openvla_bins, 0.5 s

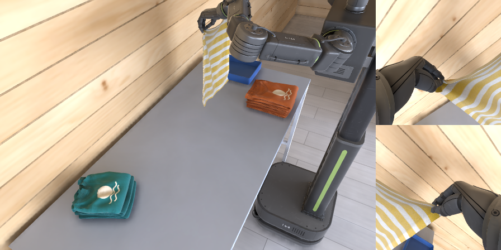R 189 -559 1314, -25 58 78, -83 -55 14, 0, tips 13 31 106, 19 43 106, 3 41 106, -11 38 102, -23 40 92. L 75 -422 1178, -25 57 78, 83 55 -14, 0, tips 11 -39 102, 18 -47 106, 3 -49 106, -11 -39 103, -23 -40 92. Base. Camera 981, -5 -73 -68

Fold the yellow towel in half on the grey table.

128 128 128 128 128 128 0 128 128 128 128 128 128 128 128 128 128 128 128 128 128 128 128 128 128 128 128 128 0 128 128 128 128 128 128 128 128 128 128 128 128 128 128 128 128 128 128
